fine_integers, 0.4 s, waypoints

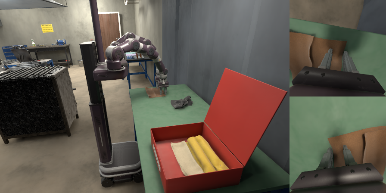R 473 65 13, -1 1 -100, -100 2 1, 35. L 477 234 13, -1 0 -100, 100 -2 -1, 35. Base. Camera 111 -1379 631, 11 91 -40, 99 -14 -4
47303,6531,1311,22012,-22391,-138,3492,47697,23422,1314,-22389,-21948,105,3464,0,0,0

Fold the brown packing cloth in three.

47322,6524,931,21980,-22440,-11,3062,47712,23420,1018,-22400,-22031,32,3033,8,17,0
